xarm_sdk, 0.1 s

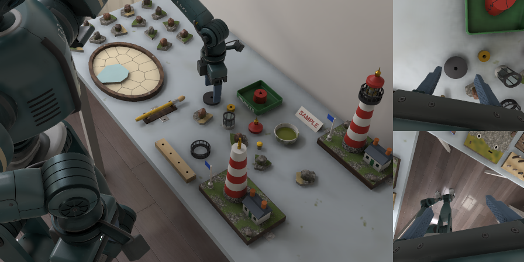R 347 -332 1176, 0 0 -100, 0 -100 0, 110. L 339 443 848, 0 -1 -100, 53 -85 0, 68. Base. Camera 583 -626 1850, -18 66 -73, 97 26 -1
right.set_servo_cartesian([346.9, -332.3, 1176.1, -180.0, 0.0, 0.0])
right.set_gripper_position(850)
left.set_servo_cartesian([338.6, 442.6, 848.4, 179.9, 0.4, 31.7])
left.set_gripper_position(528)
base.move(0.0, 0.0, 0.0)

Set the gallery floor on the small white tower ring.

right.set_servo_cartesian([347.0, -332.5, 1175.9, -180.0, 0.0, 0.0])
left.set_servo_cartesian([337.3, 447.1, 833.5, 179.9, 0.3, 31.7])
base.move(-0.1, -0.2, 0.0)
